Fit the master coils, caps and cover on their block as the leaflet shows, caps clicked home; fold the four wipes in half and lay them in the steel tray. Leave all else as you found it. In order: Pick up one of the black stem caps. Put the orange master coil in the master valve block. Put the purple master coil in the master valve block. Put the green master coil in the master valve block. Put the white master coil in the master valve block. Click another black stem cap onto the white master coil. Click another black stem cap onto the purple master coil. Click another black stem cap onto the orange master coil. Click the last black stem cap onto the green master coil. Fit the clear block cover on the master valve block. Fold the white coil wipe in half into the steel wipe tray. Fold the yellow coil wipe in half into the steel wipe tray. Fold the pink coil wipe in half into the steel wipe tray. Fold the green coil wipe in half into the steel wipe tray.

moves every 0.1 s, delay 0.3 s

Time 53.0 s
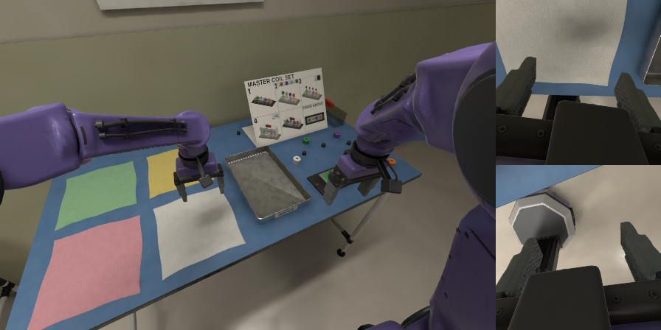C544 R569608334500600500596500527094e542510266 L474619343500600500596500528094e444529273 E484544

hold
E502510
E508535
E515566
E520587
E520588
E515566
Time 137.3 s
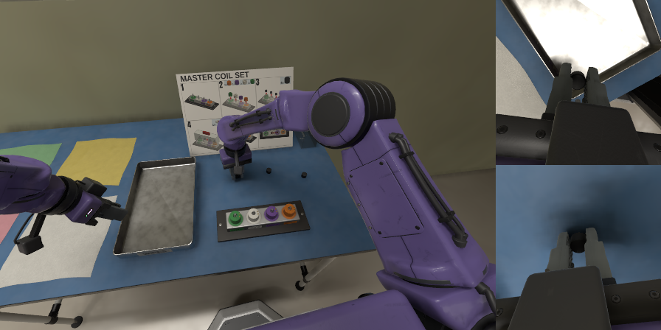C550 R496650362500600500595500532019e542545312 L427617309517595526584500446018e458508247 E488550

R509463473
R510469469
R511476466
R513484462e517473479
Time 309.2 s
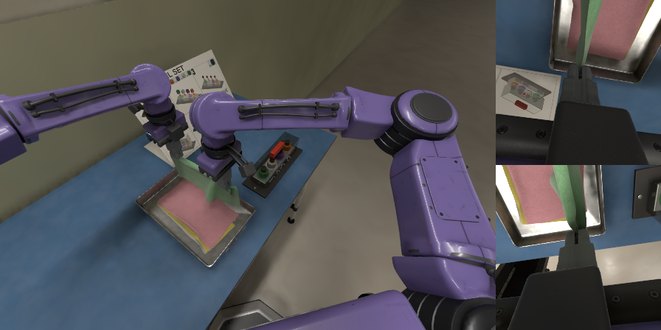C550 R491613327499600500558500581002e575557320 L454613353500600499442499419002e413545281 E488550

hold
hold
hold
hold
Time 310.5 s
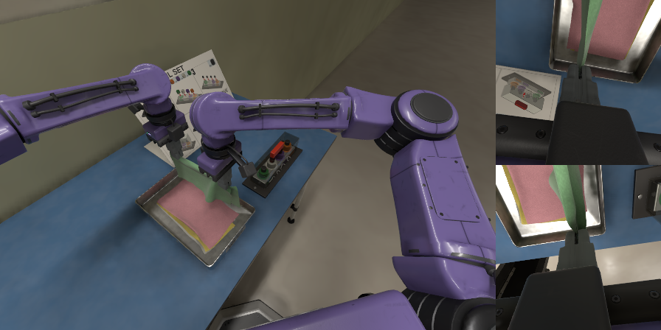C550 R491613327499600500558500581002e575557320 L454613353500600499442500419002e414545281 E488550

R513512501500500499500 L511511502501500500500
R510514500501500498500 L508512501502500499500
R506515498502500498500 L505515498503500498500
R501515495503500498500 L500515496504500498500
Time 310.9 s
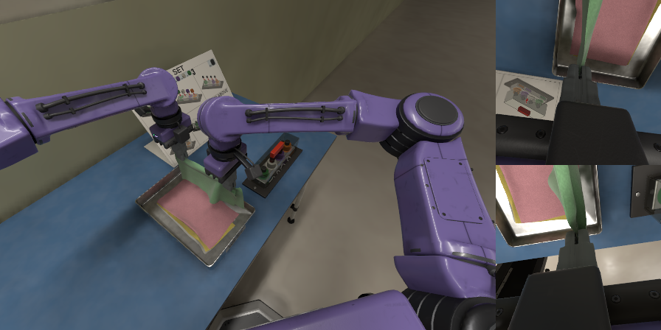C550 R494616327499600500558500581002e578559320 L457616354500600499442499419002e415546283 E488550

R497515493503500497500e494504502 L496515494504500498500
R495514492504500497500e489505503 L493513493504500497500
R494512491505500496500 L492512492505500497500
R492511491505500496500 L491511491506500496500
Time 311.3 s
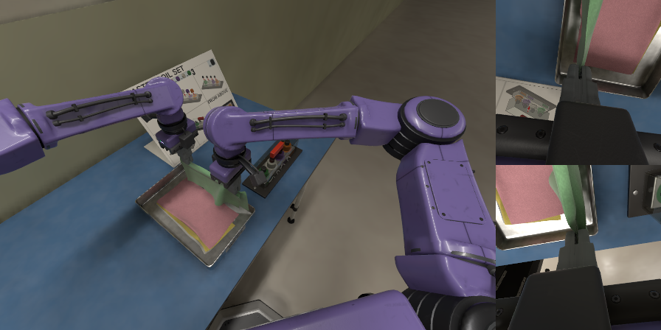C550 R497620327501600502559498581002e580560320 L460620353502600501442502419002e415548283 E488550

R491511490505500496500 L491510491506500496500
R491511490504500496500 L489510491505500496500
R490510490504500496500 L489509491505500497500
R490509491504500497500 L488509492505500497500
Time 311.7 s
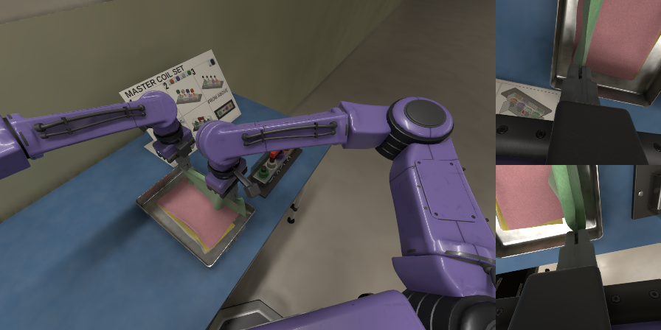C550 R495624325505600507558491581002e575561321 L458625351505600506442508419002e409548280 E488550

R490509492504500497500 L488508492505500497500
R490509492504500497500 L488508492504500497500
R489508492504500497500 L488508493504500497500
R488508492504500497500e480502500 L488508493504500498500
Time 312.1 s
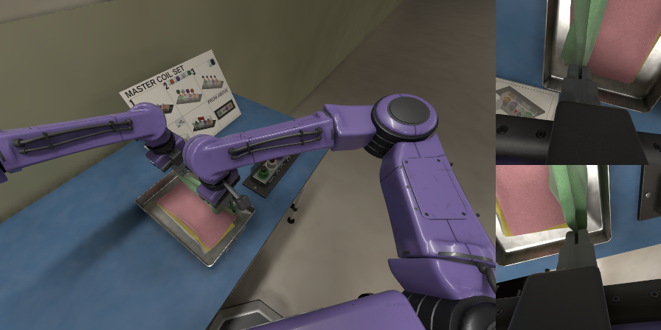C550 R491628322509599512558485580002e569559321 L454628348509599512443515420002e402549276 E488550

R488508492504500497500e479501499 L488508493504500498500
R489509492504500497500e480502499 L487508493504500498500
R489508492504500497500 L488507493504500497500
R489508492503500497500 L488508493504500497500
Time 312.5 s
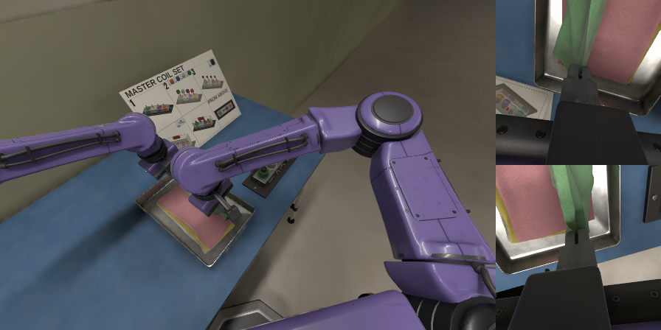C550 R488630319512598517557479579002e562559321 L451631346513598516443521420002e397551272 E488550

R489508492503500497500 L488508493504500497500
R489509492503500497500 L487509493504500498500e484511485
R489509492503500497500 L488508493504500498500
R489509492503500498500 L488508493504500498500
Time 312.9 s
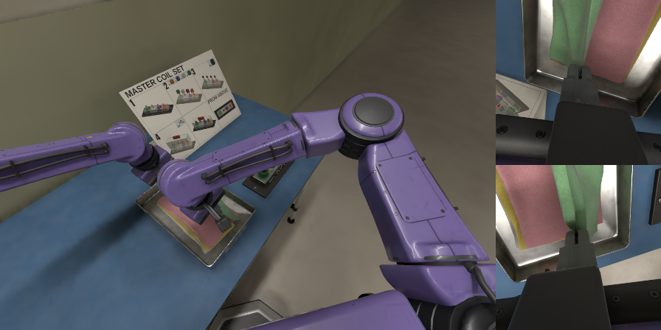C550 R484633317515596522556474578002e555559320 L447633343515597520444526421002e392553267 E488550

R489509492503500498500 L488508493504500498500
R490509492503500498500 L489508493504500498500
R490509492503500497500 L490508493504500497500
R490510492503500497500e479505494 L490509493504500497500
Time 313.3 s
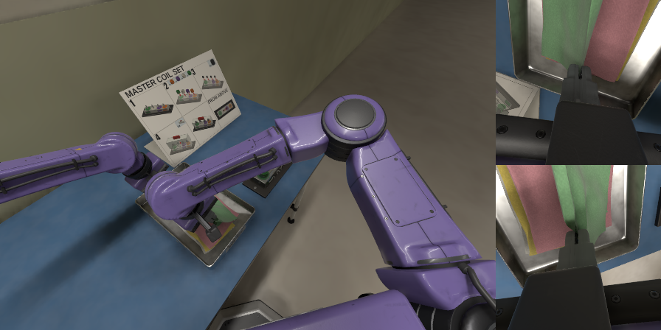C550 R480636315518595525556469577002e548559319 L443636341518595524444530423002e387556263 E488550

R490510491504500497500e480506494 L489510492505500497500
R491511491504500497500 L490510492505500497500
R492511491504500497500 L491510492505500497500
R493511491503500497500 L492510491504500498500
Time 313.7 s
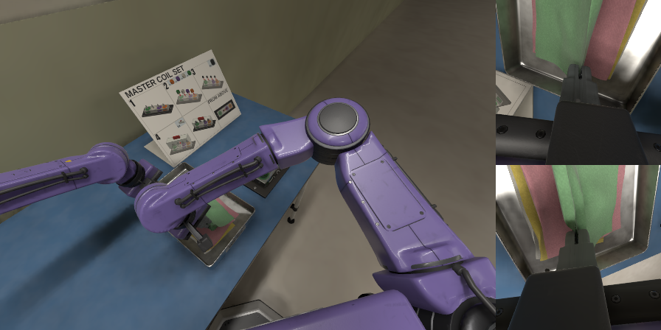C550 R476639312520594529555465576002e541559317 L439639339521594528445535424002e383559258 E488550

R494511490502500498500 L493510492503500498500
R495509492 L494508493
R497507494 L496506495
R498504496
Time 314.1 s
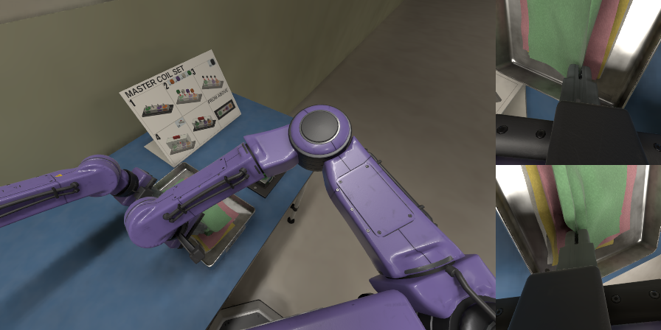C550 R473642310524591533553459574002e535561315 L436643336524591532446540426002e380562252 E488550

hold
hold
hold
R501500499500500499513 L500499500501499500513
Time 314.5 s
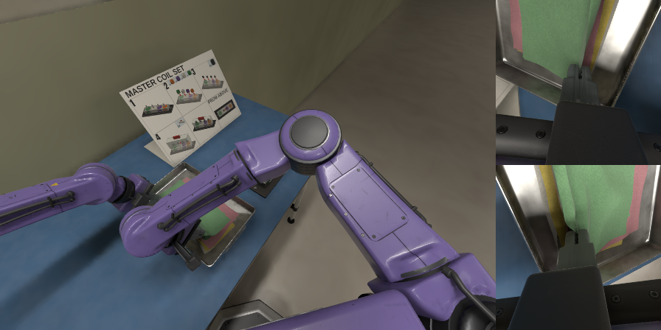C550 R472645308524591534553458574002e532562313 L435645334525591534447542426002e379564250 E488550

R501499499 L500498500
R500498500
R500497500 L501497499500500500500
R500498500
hold
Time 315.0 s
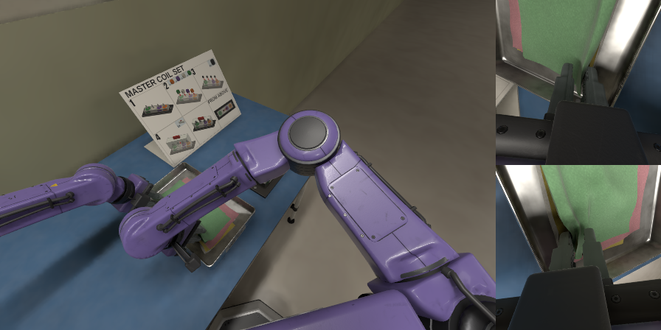C550 R472645307525591534553458574015e531562313 L435645334525591534447542426015e378564249 E488550

hold
hold
L500500500
hold
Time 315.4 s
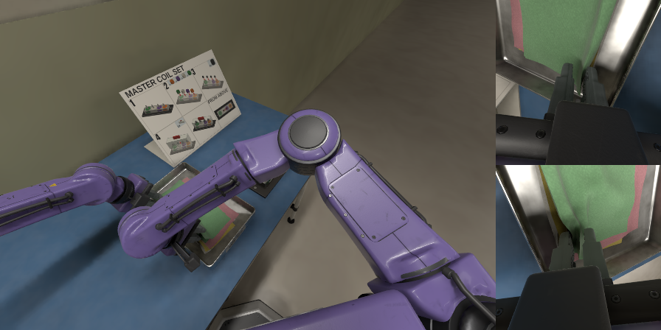C550 R472644307525591534553458574015e531561313 L435644334525591534447542426015e378564249 E488550

R500498499 L499498499
R499496498 L499495498
R498492497 L498491497
R497489496 L497489496
R497486496e500493498 L497487496
R497486496500500501504e501494499 L497486497500500501505
R498485498498500502500e506496502 L498485499497500502500
